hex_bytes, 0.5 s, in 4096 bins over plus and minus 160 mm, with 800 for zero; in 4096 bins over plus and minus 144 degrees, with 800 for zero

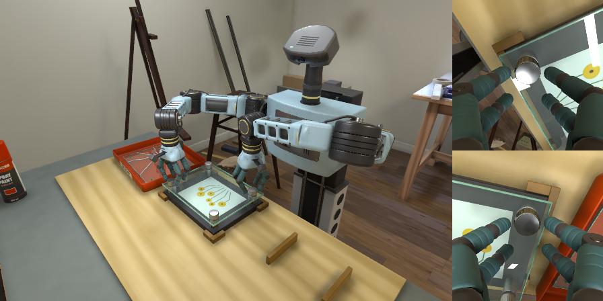R -194 532 812, 0 100 0, -82 0 58, 36, tips 18 -26 131, 19 26 131, -19 25 131, -19 -26 131. L 71 531 751, -1 100 0, -95 -1 -30, 36, tips 19 26 131, 19 -26 131, -19 -26 131, -19 26 131. Base. Camera 613, -1 47 88, 100 2 0

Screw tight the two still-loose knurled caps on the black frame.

8007FC7FB7FD7FC7FFDF08008978018007608018007698008008947FD7FD8087F98017FD802DE07FE76E8008008987FF80089680480076E80A800800800
